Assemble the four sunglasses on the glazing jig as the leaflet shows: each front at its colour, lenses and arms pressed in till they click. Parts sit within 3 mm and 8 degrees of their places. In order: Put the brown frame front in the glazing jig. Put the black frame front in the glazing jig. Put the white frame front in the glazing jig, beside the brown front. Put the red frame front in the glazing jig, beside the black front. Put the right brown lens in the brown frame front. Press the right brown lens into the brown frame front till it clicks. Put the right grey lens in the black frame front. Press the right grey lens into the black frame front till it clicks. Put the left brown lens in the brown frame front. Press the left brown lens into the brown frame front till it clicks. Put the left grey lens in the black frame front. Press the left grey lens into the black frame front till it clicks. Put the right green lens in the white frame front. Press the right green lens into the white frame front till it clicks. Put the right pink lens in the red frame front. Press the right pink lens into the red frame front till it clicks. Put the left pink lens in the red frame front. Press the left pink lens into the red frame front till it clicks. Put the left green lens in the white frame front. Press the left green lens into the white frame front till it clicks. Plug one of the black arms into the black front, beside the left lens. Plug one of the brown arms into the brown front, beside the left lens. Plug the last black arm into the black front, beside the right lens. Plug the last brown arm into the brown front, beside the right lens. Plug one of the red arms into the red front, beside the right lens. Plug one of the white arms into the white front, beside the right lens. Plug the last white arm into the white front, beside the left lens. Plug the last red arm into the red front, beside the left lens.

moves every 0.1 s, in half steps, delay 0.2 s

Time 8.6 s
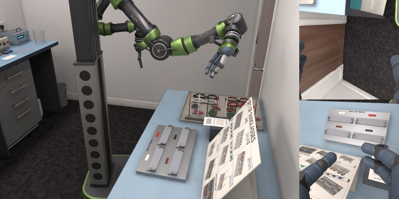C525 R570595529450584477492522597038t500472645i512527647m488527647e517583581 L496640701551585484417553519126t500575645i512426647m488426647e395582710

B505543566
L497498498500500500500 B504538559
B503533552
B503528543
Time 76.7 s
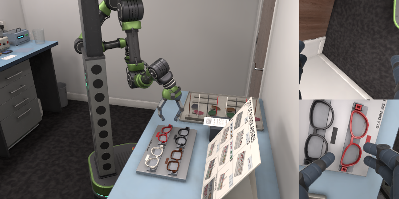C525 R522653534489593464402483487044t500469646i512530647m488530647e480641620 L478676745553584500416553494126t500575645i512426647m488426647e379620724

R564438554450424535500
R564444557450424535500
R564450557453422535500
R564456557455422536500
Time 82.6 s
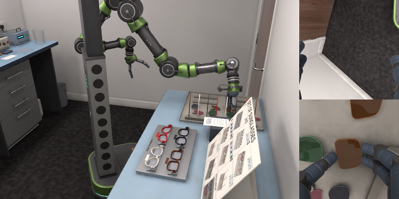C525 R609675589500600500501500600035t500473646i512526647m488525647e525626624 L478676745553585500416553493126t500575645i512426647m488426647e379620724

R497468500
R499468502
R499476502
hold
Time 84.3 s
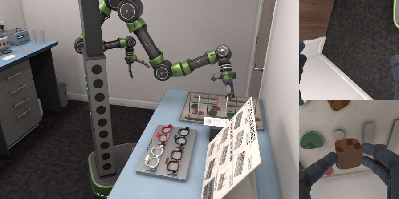C525 R605654590536593502532485594034t500474645i512526647m488525647e512633624 L478676745553585500416553494126t500575645i512426647m488426647e379620724

R436428428523568437500
R433432426523570437500
R431438422525570438500
R431444419526572440500
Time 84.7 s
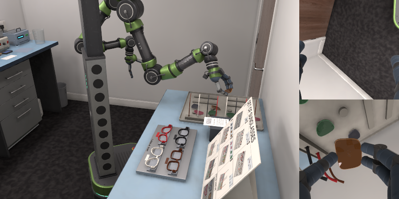C525 R597642579566575493554459573034t500474645i512526647m488525647e499638623 L478677745553585500416553493126t500575645i512426647m488426647e379620724

R431448416528572441500
R430454414530572442500
R431458412531572443500
R430464411533572444500
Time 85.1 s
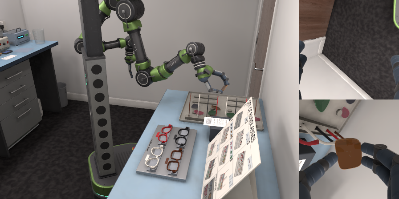C525 R586632566581552473559431542034t500474645i512526647m488525647e490640624 L478676745553585500416553493126t500575645i512426647m488426647e379620724

R430470411533574447500
R430476408535574448500
R429482405536574450500
R429486405538574451500
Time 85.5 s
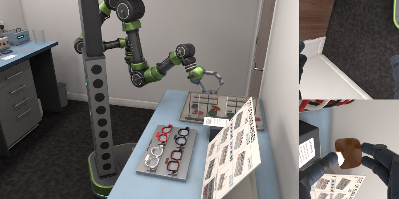C525 R575626551578535448544410506034t500474645i512526647m488525647e485641625 L478676745553584500416553493126t500575645i512426647m488426647e379620724

R430492404539574452500
R432498405541574453500
R433504403543574455500
R435508404544574456500
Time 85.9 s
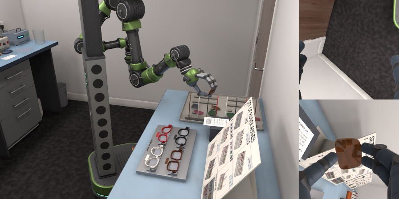C525 R564624535560529426513405474034t500474645i512526647m488525647e485641622 L478676745553584500416553493126t500575645i512426647m488426647e379620724

R435514404546574457500
R435518404547574458500
R436524406549574459500
R435530407550574461500
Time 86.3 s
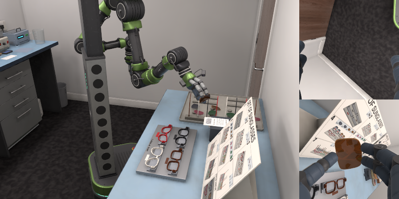C525 R553626519535538414475415453034t500474645i512526647m488525647e488639614 L478676745553584500416553493126t500575645i512426647m488426647e379620724

R437534408552572462500
R438538410552572462500
R440544411554572463500
R441548412555572464500
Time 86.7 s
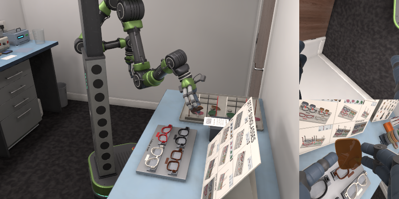C525 R543632503510557418439439450034t500474645i512526647m488525647e491635602 L478676744554584500416553494126t500575645i512426647m488426647e379620724

R443552413557572466500
R443556416556572467500
R445562420556570467500
R446566423556570467500
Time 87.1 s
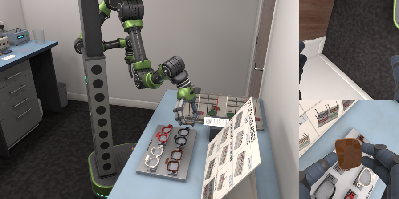C525 R533640489494579439412467466034t500474645i512526647m488525647e491627587 L478676744554584500416553494126t500575645i512426647m488426647e379620724

R451570427557570468500
R454572432557570468500
R461572442555566471500
R467568454550560475500
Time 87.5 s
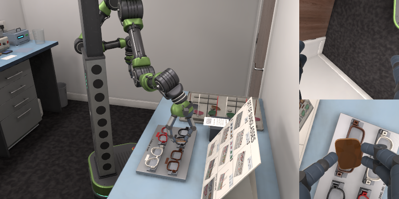C525 R525652477492595470401490497034t500474645i512526647m488525647e489616572 L478676744554584500416553494126t500575645i512426647m488426647e380620723

R476560472536542482500
R485552486520524490500
R492534497
hold
